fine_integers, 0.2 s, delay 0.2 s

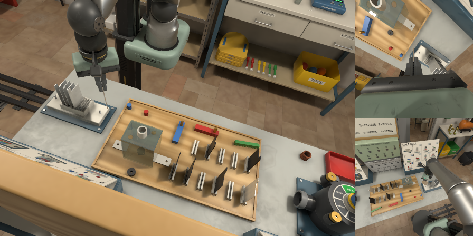R 7 -484 226, 2 1 -100, -79 -61 -2, 1. Base. Camera 296 -895 757, -7 59 -81, 95 28 13
697,-48412,22633,-28032,13726,-136,118,0,0,0

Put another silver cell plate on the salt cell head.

-7636,-47789,19896,-24084,19879,-240,0,5,1,0
